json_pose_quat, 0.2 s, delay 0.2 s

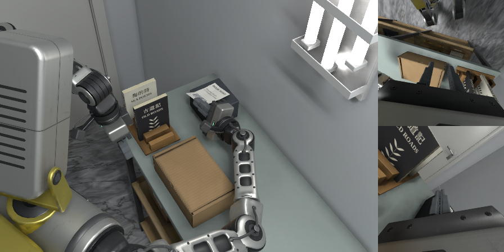R 605 30 104, 32 94 -10, 39 -3 92, 0. L 315 53 173, 6 -21 -98, 41 90 -17, 35. Base. Camera -115 -482 1073, 50 38 -77, 59 -81 -1
{"right": {"position": [0.605, 0.030, 0.104], "rotation": [0.020, -0.259, -0.695, -0.671], "gripper": 0.000}, "left": {"position": [0.315, 0.053, 0.173], "rotation": [0.050, 0.204, 0.973, -0.099], "gripper": 0.035}, "base": [0.000, 0.000, 0.000]}

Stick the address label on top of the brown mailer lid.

{"right": {"position": [0.616, 0.025, 0.129], "rotation": [0.048, -0.290, -0.664, -0.687]}}
